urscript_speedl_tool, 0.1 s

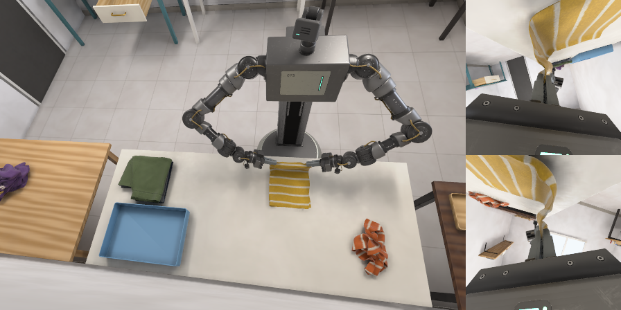R 66 1358 585, 92 37 -11, -8 46 89, 3. L 253 1361 567, -91 41 11, -31 -45 -84, 3. Base. Camera 2270, -11 90 43, 99 12 0

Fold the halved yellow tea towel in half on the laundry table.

speedl(in_tool([-0.045, -0.100, -0.027, 0.10, -0.13, 0.68]), a=5) # right
rq_move(255) # right
speedl(in_tool([-0.041, 0.107, -0.044, -0.03, -0.16, -0.66]), a=5) # left
rq_move(247) # left
set_base([0.000, 0.000, 0.00])
